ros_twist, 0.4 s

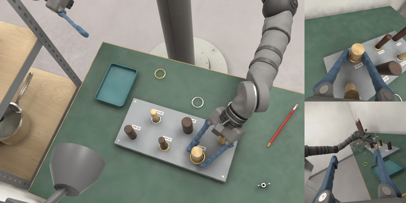R 326 -230 224, 54 84 -7, 80 -54 -28, 124. L 747 60 40, 42 -61 -67, -82 -57 0, 45. Camera 1005 64 1036, -41 -13 -90, 2 99 -15

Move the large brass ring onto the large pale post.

right_twist: {linear: {x: 0.000, y: 0.000, z: 0.000}, angular: {x: 0.00, y: 0.00, z: 0.00}}
right_gripper: {position: 0.124}
left_twist: {linear: {x: 0.000, y: 0.000, z: 0.000}, angular: {x: 0.00, y: 0.00, z: 0.00}}
left_gripper: {position: 0.055}
